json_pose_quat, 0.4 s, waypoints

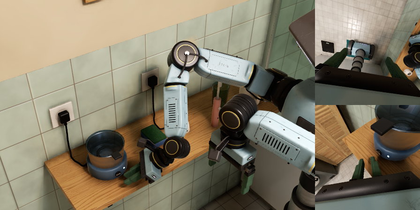R 540 -364 44, 65 -42 -63, -51 -86 5, 20. L 420 -44 267, 0 0 -100, 0 -100 0, 110. Camera 974 404 1020, -47 -64 -61, -81 59 0
{"right": {"position": [0.540, -0.364, 0.044], "rotation": [0.134, 0.874, -0.229, 0.407], "gripper": 0.020}, "left": {"position": [0.420, -0.044, 0.267], "rotation": [0.000, -1.000, 0.000, 0.000], "gripper": 0.110}}

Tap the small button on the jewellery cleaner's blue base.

{"right": {"position": [0.520, -0.323, 0.111], "rotation": [0.114, 0.889, -0.205, 0.393], "gripper": 0.082}, "left": {"position": [0.419, -0.044, 0.268]}}
